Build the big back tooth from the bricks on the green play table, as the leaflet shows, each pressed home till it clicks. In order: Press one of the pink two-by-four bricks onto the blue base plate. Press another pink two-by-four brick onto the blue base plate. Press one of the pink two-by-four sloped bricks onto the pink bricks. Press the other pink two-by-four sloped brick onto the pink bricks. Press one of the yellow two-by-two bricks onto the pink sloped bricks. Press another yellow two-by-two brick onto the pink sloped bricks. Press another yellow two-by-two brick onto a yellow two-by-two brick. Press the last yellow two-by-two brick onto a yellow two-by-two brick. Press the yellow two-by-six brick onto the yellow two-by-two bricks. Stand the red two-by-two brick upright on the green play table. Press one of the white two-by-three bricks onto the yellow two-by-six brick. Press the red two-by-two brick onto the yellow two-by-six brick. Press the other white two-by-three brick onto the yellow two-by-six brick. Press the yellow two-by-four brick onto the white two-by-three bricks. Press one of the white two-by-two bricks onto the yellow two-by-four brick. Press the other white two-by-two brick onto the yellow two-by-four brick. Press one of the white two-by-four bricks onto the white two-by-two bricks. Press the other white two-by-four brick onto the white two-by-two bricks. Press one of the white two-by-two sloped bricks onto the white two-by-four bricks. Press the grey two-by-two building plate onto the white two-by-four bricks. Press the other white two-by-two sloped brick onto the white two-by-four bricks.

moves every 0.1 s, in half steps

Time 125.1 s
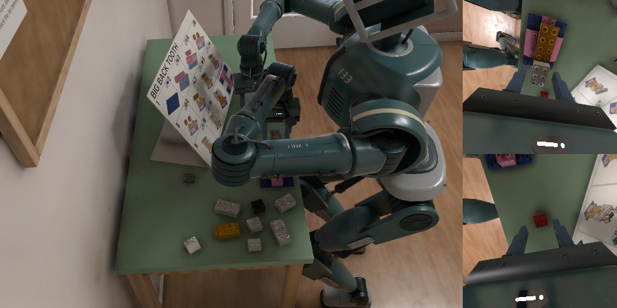C549 R510727493502599486401500486051e538675571 L525715454500600500400500499052e496657385

R500504500538500504500 L497436479500522500500
R500510500522500504500 L496450466500538500500
R500514500508500502500 L496474460498548499500
R502512501 L496492462498546499500
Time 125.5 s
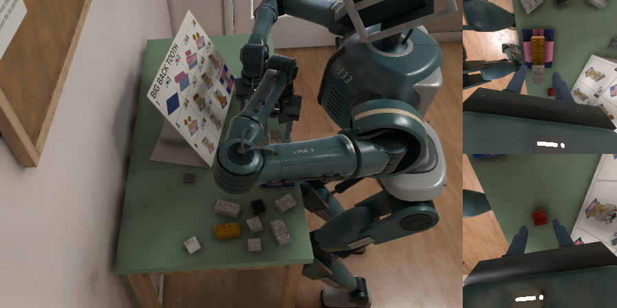C549 R510729493500600500401500486051e531673564 L524707447500600500404500527052e498653377

L496500468498538499500
L496502476500524500500
L496502482500512500500
L499500489500504500500
